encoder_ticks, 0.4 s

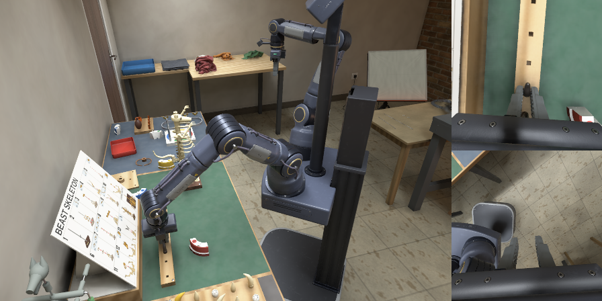R joints 34 -16 17 92 -15 96 -29, 281 -367 392, 1 0 -100, 17 -99 0, 28. L joints 59 35 11 83 -5 51 -101, 384 551 37, 16 -21 -96, -77 -64 1, 13. Torso joints 486. Base. Camera -185 1118 849, 40 -76 -51, -90 -44 -5
2429,1871,2245,3097,1881,3141,1719,28,2723,2451,2169,2988,1991,2625,904,13,486,0,0,2048

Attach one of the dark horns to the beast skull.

2429,1871,2245,3097,1881,3141,1719,28,2678,2361,2176,3019,1993,2682,959,0,486,0,0,2048
